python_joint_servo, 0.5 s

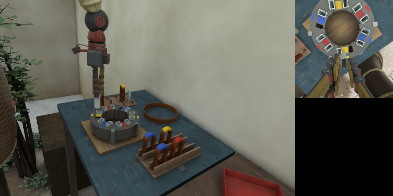R joints 2 15 45 99 2 20 32, 488 -10 191, 0 1 -100, -58 -82 -1, 15. Torso joints 424. Base. Camera 245 -685 509, 55 72 -42, 82 -56 10
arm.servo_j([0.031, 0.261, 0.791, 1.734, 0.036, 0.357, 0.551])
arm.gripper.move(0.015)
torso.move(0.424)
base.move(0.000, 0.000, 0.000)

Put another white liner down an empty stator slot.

arm.servo_j([0.080, 0.295, 0.824, 1.725, 0.016, 0.293, 0.429])
arm.gripper.move(0.010)
